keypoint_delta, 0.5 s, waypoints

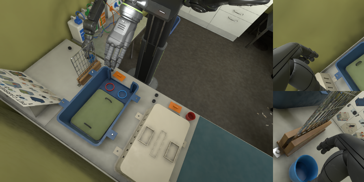R -254 826 712, 0 100 0, -27 0 -96, 74, tips 13 -4 104, 20 83 106, 6 82 105, -8 33 56, -18 32 50. L -24 346 308, 0 100 0, 51 0 86, 81, tips 13 10 103, 18 -89 104, 3 -90 105, -11 -90 102, -24 -88 86. Base. Camera 903, 11 89 45, 99 -12 0

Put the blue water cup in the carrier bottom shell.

R500540498498500496501500505m500500500r499500499l500500500 L500500500
